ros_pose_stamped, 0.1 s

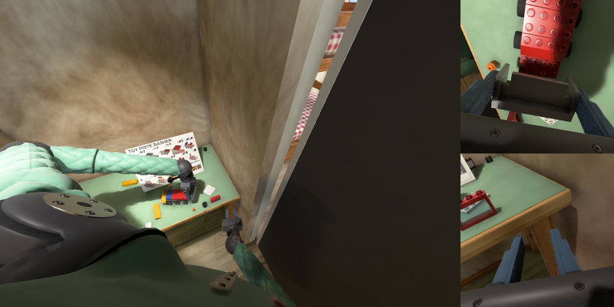R 505 210 -8, 82 47 -33, 48 -88 -5, 35. L 479 466 97, 0 0 -100, 90 43 0, 95. Base. Head 25 45. Camera 132 41 913, 64 30 -71, 42 -91 0
right_pose: {position: {x: 0.5047, y: 0.2098, z: -0.0076}, orientation: {x: -0.794, y: -0.186, z: -0.556, w: 0.163}}
right_gripper: {position: 0.0345}
left_pose: {position: {x: 0.4794, y: 0.4664, z: 0.0972}, orientation: {x: -0.535, y: -0.845, z: 0.002, w: 0.001}}
left_gripper: {position: 0.0946}
base: {forward: 0.0000, left: 0.0000, turn_left: 0.000}
head: {pan: 0.437, tilt: 0.785}

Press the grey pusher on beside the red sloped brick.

right_pose: {position: {x: 0.5043, y: 0.2100, z: -0.0074}, orientation: {x: -0.794, y: -0.186, z: -0.556, w: 0.163}}
left_pose: {position: {x: 0.4828, y: 0.4634, z: 0.0712}, orientation: {x: -0.519, y: -0.855, z: 0.002, w: 0.002}}
left_gripper: {position: 0.0847}
base: {forward: 0.0001, left: 0.0000, turn_left: 0.000}
head: {pan: 0.434, tilt: 0.785}
